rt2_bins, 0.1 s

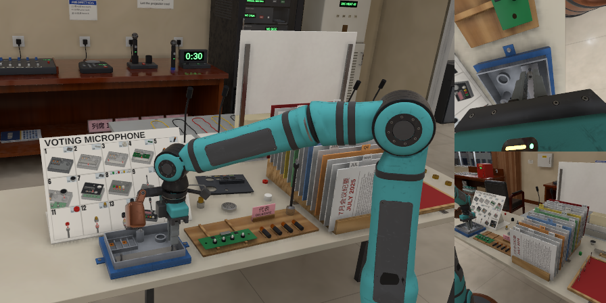R 280 520 58, 0 0 -100, -94 -33 0, 13. Base. Camera -783 507 737, 92 -10 -37, -9 -99 7

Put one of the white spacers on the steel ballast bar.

0 128 128 126 128 128 128 235 128 128 128
